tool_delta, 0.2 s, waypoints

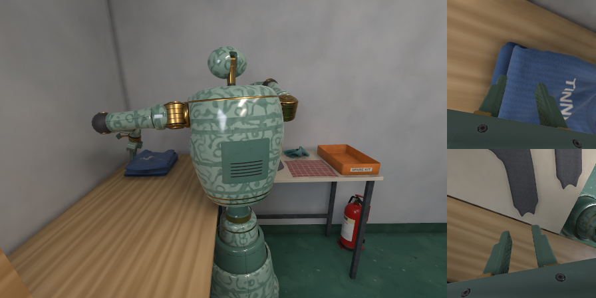R 14 299 1324, 12 99 -6, 54 -12 -84, 30. L -575 419 1227, -33 91 25, 2 -26 97, 41. Base. Camera 1357, -1 31 95, 100 4 0

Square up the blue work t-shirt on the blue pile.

R501500500 L496507500500500502500 B500500502
